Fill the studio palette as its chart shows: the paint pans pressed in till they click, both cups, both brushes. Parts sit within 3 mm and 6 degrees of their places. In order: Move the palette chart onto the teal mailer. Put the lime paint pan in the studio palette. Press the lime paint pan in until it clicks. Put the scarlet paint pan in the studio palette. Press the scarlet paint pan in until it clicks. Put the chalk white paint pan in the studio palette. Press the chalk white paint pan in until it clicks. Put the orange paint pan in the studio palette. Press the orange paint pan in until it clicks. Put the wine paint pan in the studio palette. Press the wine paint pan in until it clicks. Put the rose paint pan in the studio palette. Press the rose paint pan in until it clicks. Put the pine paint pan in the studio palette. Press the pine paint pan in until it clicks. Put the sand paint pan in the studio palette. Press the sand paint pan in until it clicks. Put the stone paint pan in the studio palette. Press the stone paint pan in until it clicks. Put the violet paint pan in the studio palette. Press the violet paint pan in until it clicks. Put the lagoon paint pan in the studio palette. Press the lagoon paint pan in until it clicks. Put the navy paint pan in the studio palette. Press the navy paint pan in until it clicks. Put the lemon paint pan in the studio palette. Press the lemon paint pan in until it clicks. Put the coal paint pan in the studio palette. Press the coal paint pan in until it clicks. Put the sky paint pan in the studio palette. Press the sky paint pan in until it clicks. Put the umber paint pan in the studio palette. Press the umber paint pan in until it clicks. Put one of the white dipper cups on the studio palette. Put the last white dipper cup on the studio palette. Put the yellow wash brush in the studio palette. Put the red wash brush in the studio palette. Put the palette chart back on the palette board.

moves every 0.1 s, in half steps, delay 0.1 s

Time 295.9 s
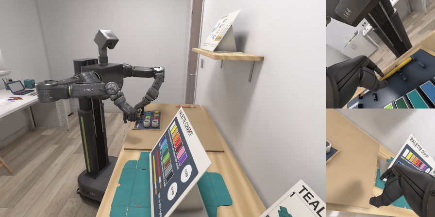C521 R459607472500600500594500466035t512507605i513571605m505536562r492533555l482533550e363563461 L459633558500600500600500506005t513473605i513447606m506464560r492465553l482467549e492566626

L499464502
L498448501t499500500m499500501e499472502
L498448501r500501501l501500501e499468504
hold
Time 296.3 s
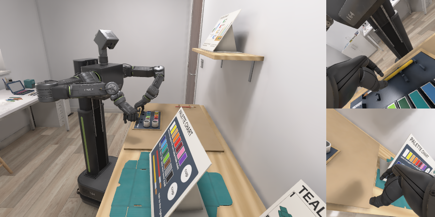C521 R459607472500600500594500466035t512507605i513571605m505537562r492533555l482533550e363563461 L459629558500600500600500506005t513474605i513447606m506464562r492465555l482467550e492564627

hold
hold
hold
L499498504
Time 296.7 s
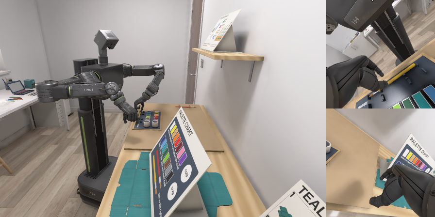C521 R459607472500600501594500466035t512507605i513571605m505536562r492533555l482533550e363563461 L459624558500600500600500506005t512474605i513447606m505464562r492466555l482467550e491561627

hold
L499496504t500505500i499496500
L499492502i499495500
L517486513500486500500
L547482531500462500500t500502500
L584482556500442500500e499486603
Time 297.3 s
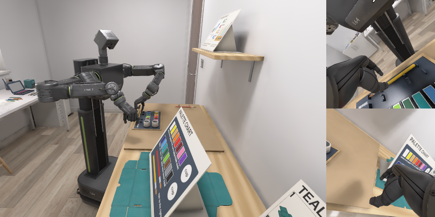C521 R459607471500600501594500466035t512507605i513571605m505536562r492533555l482533550e363563461 L459623558500600500600500507012t512478605i512443606m505464562r492466555l482467550e491561628

L614484576500432500500e493490627
L631488589500430500500e485496633
L641492594500432500500e478498620
L644496595500436500500e476504605
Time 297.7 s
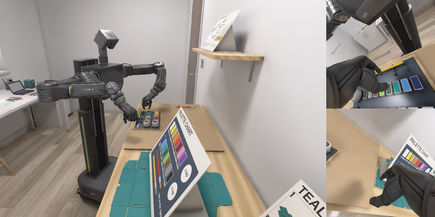C521 R459607472500600501594500466035t512507605i513571605m505536562r492533555l482533550e363563461 L475621568500600500592500539012t512479605i512443606m505464562r492466555l482467550e491559646

L644498595500438500500e474506590
L644498597500438500500e476506574
L644500597502438501500e478508560
L646500597502438499500e482506545
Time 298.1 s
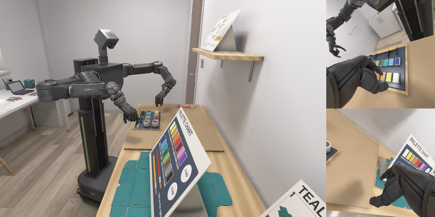C521 R459607472500600501594500466035t512507605i513571605m505536562r492533555l482533550e363563461 L497620582499600499573501568013t512479605i512443606m505464562r492466555l482467550e487560662

L646504597501438498500e487510532
L646506595501438498500
L644508595501436498500
L641510592501436498500
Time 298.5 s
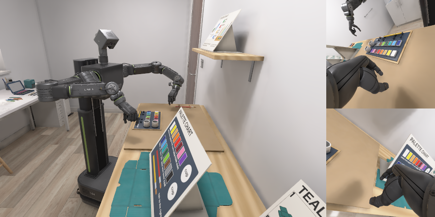C521 R459607472500600500594500466035t512507605i513571605m505536562r492533555l482533550e363563461 L520621597499600499546501589013t512479605i512443606m505464562r492466555l482467550e484561668

L634514588501436498500
L616518577501442498500e512518478
L595526563502456499500e514518471
L565524544503470497500
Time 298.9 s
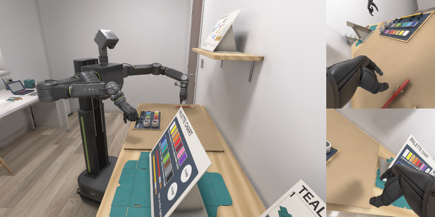C521 R459607472500600500594500466035t512507605i513571605m505536562r492533555l482533550e363563461 L542623610499600499513501599013t512479605i512443606m505464562r492466555l482467550e485565668

L537518524
hold
L504502501501498498500
hold
